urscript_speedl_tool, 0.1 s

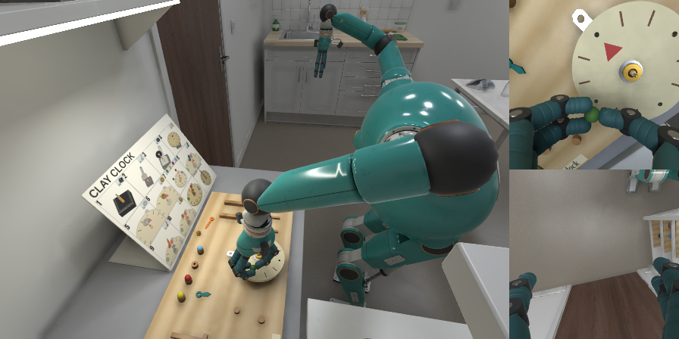R 312 382 1286, 0 100 0, -37 0 -93, 126, tips 0 -75 146, 12 74 147, -12 74 147. L -17 579 354, -8 100 -5, 87 9 48, 5, tips 0 13 129, 12 -10 130, -12 -10 130. Base. Camera 645, -2 61 80, 100 3 0

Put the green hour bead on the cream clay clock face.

speedl(in_tool([0.000, 0.000, 0.000, 0.00, 0.00, 0.00]), a=5) # right
rq_move(0) # right
set_thumb([0.000, 0.000, 0.000]) # right
set_index([0.000, 0.000, 0.000]) # right
set_middle([0.000, 0.000, 0.000]) # right
speedl(in_tool([-0.003, 0.004, 0.000, 0.00, 0.00, 0.00]), a=5) # left
rq_move(255) # left
set_thumb([0.000, 0.000, 0.000]) # left
set_index([0.000, 0.000, 0.000]) # left
set_middle([0.000, 0.000, 0.000]) # left
set_base([0.000, 0.000, 0.00])
